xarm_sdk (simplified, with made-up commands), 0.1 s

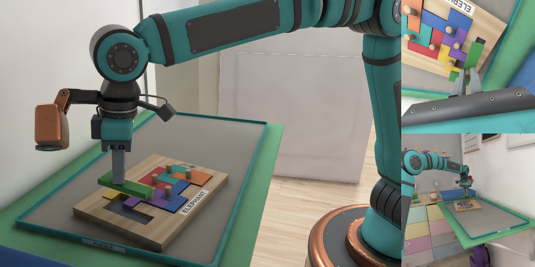R 781 357 97, 8 3 -100, -24 97 0, 12. Camera 579 888 416, 8 -91 -40, -100 -9 0
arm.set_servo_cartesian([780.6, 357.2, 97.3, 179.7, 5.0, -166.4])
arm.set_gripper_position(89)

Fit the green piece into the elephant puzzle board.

arm.set_servo_cartesian([776.3, 366.6, 72.0, 179.1, 5.3, -172.5])
arm.set_gripper_position(0)
